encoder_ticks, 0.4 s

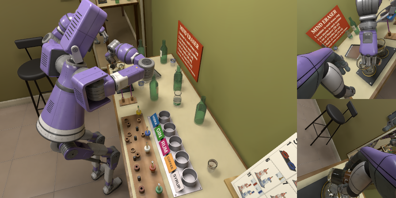R joints 111 10 -84 106 70 -60 2, 413 173 140, 25 1 -97, -3 100 0, 34, tips 17 21 124, 21 70 126, 4 70 126, -12 68 121. L joints 89 78 -31 109 109 -87 -20, 430 310 271, 0 0 -100, -61 79 0, 40, tips 15 -19 125, 24 -74 125, 6 -75 125, -10 -40 66. Torso joints 417. Base. Camera -255 -922 956, 49 54 -69, 71 -70 -4
3315,2167,1096,3258,2842,1362,2073,34,17,21,124,21,70,126,4,70,126,-12,68,121,3059,2935,1696,3284,3283,1060,1821,40,15,-19,125,24,-74,125,6,-75,125,-10,-40,66,417,0,0,2048

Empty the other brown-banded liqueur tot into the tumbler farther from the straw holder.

3288,2152,1138,3144,3022,1339,1973,19,18,55,113,20,50,120,5,58,122,-12,65,120,3059,2935,1696,3283,3283,1060,1821,41,14,-19,125,24,-74,125,6,-75,125,-10,-40,66,417,0,0,2048
